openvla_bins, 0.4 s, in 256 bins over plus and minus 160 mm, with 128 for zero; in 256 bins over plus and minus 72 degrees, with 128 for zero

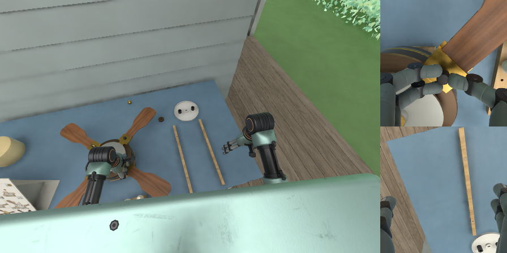R 237 106 714, 0 50 86, -99 9 -5, 126, tips 0 -75 146, 12 74 147, -12 74 147. L -328 210 766, -2 43 90, 19 89 -42, 5, tips 0 13 129, 12 -10 131, -12 -8 131. Base. Camera 917, 0 -50 -87

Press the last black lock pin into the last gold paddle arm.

128 128 128 128 128 128 255 128 128 128 128 128 128 128 128 128 128 129 130 128 128 128 0 128 123 125 128 131 126 128 132 125 128 128 128
